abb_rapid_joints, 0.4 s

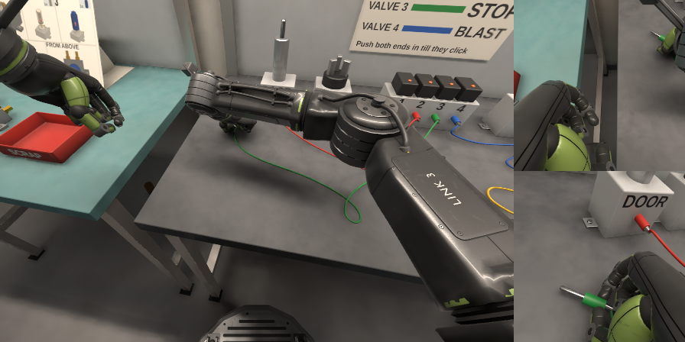R joints 91 -6 -94 62 53 -92 127, 607 68 -3, 26 20 -94, 61 -79 0, 0, tips 18 36 104, 19 58 106, 7 43 64, -10 41 57, -21 41 52. L joints 112 70 -80 115 102 -90 72, 400 248 152, -24 -42 -88, -91 -22 35, 13, tips 17 -27 106, 17 -66 108, 6 -43 74, -10 -41 66, -22 -39 59. Torso joints 306. Base. Head 0 49. Camera 100 3 392, 65 0 -76, 0 -100 0
T_ROB_R: MoveAbsJ [91.5,-6.4,-93.7,61.9,52.6,-92.5,127.4], vmax, fine, tool0;
T_ROB_R: g_MoveTo 0.0;
T_ROB_R: Set_thumb [18.0,35.9,104.5];
T_ROB_R: Set_index [18.6,58.3,106.0];
T_ROB_R: Set_middle [6.7,43.4,64.2];
T_ROB_R: Set_ring [-9.6,41.0,57.5];
T_ROB_R: Set_little [-21.4,40.6,52.0];
T_ROB_L: MoveAbsJ [111.6,69.7,-80.5,114.9,102.1,-90.4,72.0], vmax, fine, tool0;
T_ROB_L: g_MoveTo 12.5;
T_ROB_L: Set_thumb [17.3,-27.2,106.1];
T_ROB_L: Set_index [17.3,-66.3,107.5];
T_ROB_L: Set_middle [6.5,-43.1,73.9];
T_ROB_L: Set_ring [-9.8,-40.6,66.2];
T_ROB_L: Set_little [-21.6,-39.3,59.1];
Set_torso [306.2];
Set_base [0.0,0.0,0.0];
Set_head [0.0,49.0];

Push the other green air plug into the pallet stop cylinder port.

T_ROB_R: MoveAbsJ [97.0,-1.5,-88.6,65.3,58.1,-97.6,126.5], vmax, fine, tool0;
T_ROB_R: Set_thumb [18.8,42.8,101.9];
T_ROB_R: Set_index [19.6,50.3,103.4];
T_ROB_R: Set_middle [6.6,44.7,61.8];
T_ROB_R: Set_ring [-10.6,41.9,55.5];
T_ROB_R: Set_little [-21.7,42.3,50.4];
T_ROB_L: MoveAbsJ [111.7,69.6,-80.4,114.8,102.2,-90.5,72.1], vmax, fine, tool0;
T_ROB_L: g_MoveTo 12.6;
T_ROB_L: Set_thumb [17.4,-27.3,106.1];
T_ROB_L: Set_index [17.2,-66.1,107.4];
T_ROB_L: Set_middle [6.5,-44.0,73.1];
T_ROB_L: Set_ring [-9.8,-40.6,66.4];
T_ROB_L: Set_little [-21.4,-39.3,59.1];
Set_torso [305.4];
Set_head [-0.1,49.0];
